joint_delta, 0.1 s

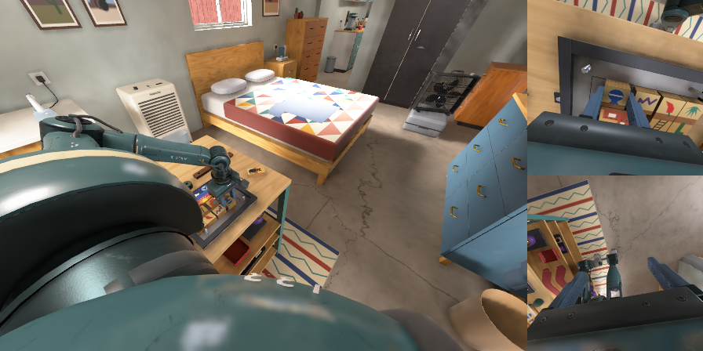R joints 113 58 -94 123 -71 97 -114, 356 -216 319, 0 0 -100, 0 -100 0, 110. L joints 32 84 -62 110 -106 64 -61, 329 423 33, 0 0 -100, -100 0 0, 39. Torso joints 420. Base. Head 39 44. Camera 92 52 572, 56 46 -69, 64 -77 0

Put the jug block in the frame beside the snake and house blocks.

R500498500499500500501500 L496504497494505491491490 B500500500
